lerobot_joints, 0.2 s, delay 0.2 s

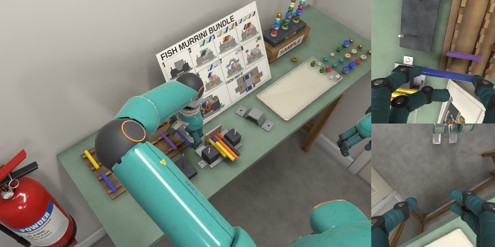R joints 87 64 -60 124 99 -95 -10, 362 -158 166, 0 0 -100, 0 100 0, 50, tips 0 -34 146, 12 33 147, -12 33 147. L joints 114 68 -118 95 -68 63 77, 491 294 95, 0 0 -100, 77 64 0, 57, tips 0 69 146, 12 -24 146, -12 15 123. Torso joints 479. Base. Camera -33 358 933, 57 -6 -82, -11 -99 0
{"right_j1.pos": 87.3, "right_j2.pos": 64.0, "right_j3.pos": -60.3, "right_j4.pos": 123.9, "right_j5.pos": 98.7, "right_j6.pos": -95.4, "right_j7.pos": -10.4, "right_grip.pos": 39, "right_thumb_x.pos": 0.0, "right_thumb_y.pos": -34.1, "right_thumb_z.pos": 145.7, "right_index_x.pos": 11.5, "right_index_y.pos": 32.7, "right_index_z.pos": 146.8, "right_middle_x.pos": -11.5, "right_middle_y.pos": 32.7, "right_middle_z.pos": 146.8, "left_j1.pos": 113.7, "left_j2.pos": 68.4, "left_j3.pos": -117.7, "left_j4.pos": 94.9, "left_j5.pos": -68.0, "left_j6.pos": 62.5, "left_j7.pos": 77.4, "left_grip.pos": 45, "left_thumb_x.pos": 0.0, "left_thumb_y.pos": 69.4, "left_thumb_z.pos": 145.7, "left_index_x.pos": 11.5, "left_index_y.pos": -23.7, "left_index_z.pos": 145.9, "left_middle_x.pos": -11.5, "left_middle_y.pos": 15.0, "left_middle_z.pos": 122.9, "t1.pos": 479.0, "forward.pos": 0.0, "left.pos": 0.0, "turn_left.pos": 0.0}

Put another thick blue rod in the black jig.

{"right_j1.pos": 87.1, "right_j2.pos": 64.0, "right_j3.pos": -60.3, "right_j4.pos": 123.9, "right_j5.pos": 98.6, "right_j6.pos": -95.3, "right_j7.pos": -10.5, "right_grip.pos": 40, "right_thumb_x.pos": 0.0, "right_thumb_y.pos": -33.9, "right_thumb_z.pos": 145.7, "right_index_x.pos": 11.5, "right_index_y.pos": 33.1, "right_index_z.pos": 146.9, "right_middle_x.pos": -11.5, "right_middle_y.pos": 33.1, "right_middle_z.pos": 146.9, "left_j1.pos": 118.7, "left_j2.pos": 62.6, "left_j3.pos": -116.9, "left_j4.pos": 106.3, "left_j5.pos": -70.8, "left_j6.pos": 60.5, "left_j7.pos": 95.2, "left_grip.pos": 33, "left_thumb_x.pos": 0.0, "left_thumb_y.pos": 64.5, "left_thumb_z.pos": 147.1, "left_index_x.pos": 11.5, "left_index_y.pos": -17.0, "left_index_z.pos": 144.2, "left_middle_x.pos": -11.5, "left_middle_y.pos": 15.0, "left_middle_z.pos": 122.9, "t1.pos": 479.4, "forward.pos": 0.0, "left.pos": 0.0, "turn_left.pos": 0.0}
